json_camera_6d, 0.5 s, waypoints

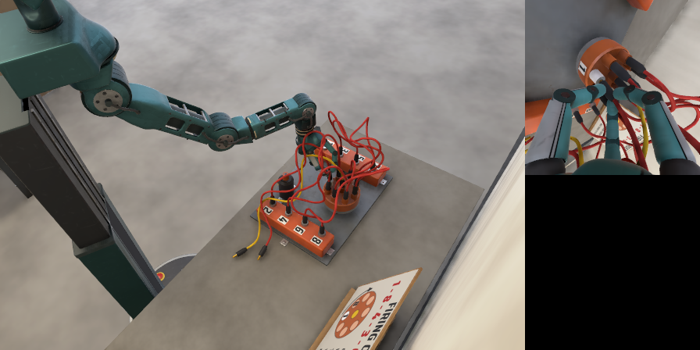R 219 -13 1321, 55 81 20, 45 -8 -89, 13, tips 0 -21 152, 9 5 149, -11 6 150. Base. Camera 1180, -8 -64 -77
{"arm": {"position": [0.219, -0.013, 1.321], "rotation": [0.703, -0.583, 0.407, 0.446, -0.084, -0.891], "gripper": 0.013, "thumb": [0.000, -0.021, 0.152], "index": [0.009, 0.005, 0.149], "middle": [-0.011, 0.006, 0.150]}, "base": [0.000, 0.000, 0.000]}

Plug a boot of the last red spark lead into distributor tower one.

{"arm": {"position": [0.224, -0.004, 1.329], "rotation": [0.703, -0.583, 0.407, 0.446, -0.084, -0.891], "gripper": 0.000, "thumb": [0.000, -0.020, 0.152], "index": [-0.008, -0.004, 0.137], "middle": [0.007, -0.003, 0.138]}, "base": [0.000, 0.000, 0.000]}
